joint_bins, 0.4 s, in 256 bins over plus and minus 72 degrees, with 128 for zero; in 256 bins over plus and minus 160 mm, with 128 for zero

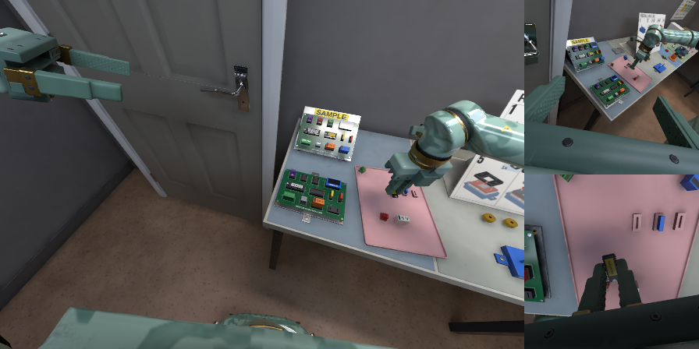R joints 90 58 -94 102 -126 96 8, 480 -318 71, -1 -1 -100, 12 -99 1, 15. L joints 21 79 11 124 -68 65 -41, 418 247 373, 38 -85 -37, -87 -46 16, 110. Torso joints 308. Base. Camera 153 7 514, 61 6 -79, 10 -100 0

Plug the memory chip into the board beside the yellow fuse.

123 114 135 132 120 135 207 0 128 128 128 128 128 128 128 255 128 128 128 128
